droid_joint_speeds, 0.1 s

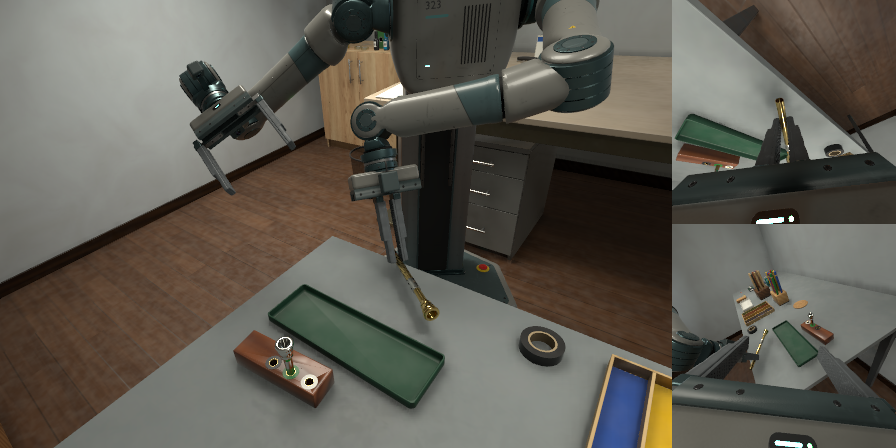R joints -15 51 37 126 -88 64 4, 506 -424 237, 71 55 -44, 36 -82 -44, 128. L joints 79 -12 -104 90 -127 94 -58, 552 -177 51, 49 13 -86, -27 96 -1, 12. Torso joints 696. Camera 1166 -218 523, -84 -10 -54, -6 99 -9

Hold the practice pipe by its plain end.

[0.57, 0.16, -0.93, -0.03, -0.19, -0.14, 0.79, 0.00, 0.16, 0.47, -0.17, 0.71, -0.28, -0.25, -0.22, 1.00, 0.000]
